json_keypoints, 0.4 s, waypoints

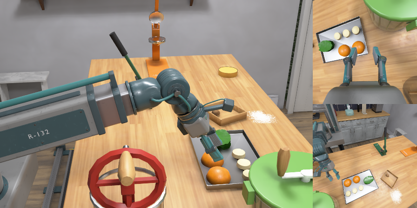R 655 85 150, 53 7 -84, -17 -97 -19, 44. Camera 438 -736 689, 6 90 -44, 100 -8 -1
{"arm": {"points": [591.0, 75.9, 251.4, 660.2, 115.5, 156.2, 649.2, 54.0, 143.9]}}

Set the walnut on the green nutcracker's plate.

{"arm": {"points": [581.7, 235.1, 238.9, 671.8, 283.8, 168.8, 677.3, 220.8, 161.0]}}
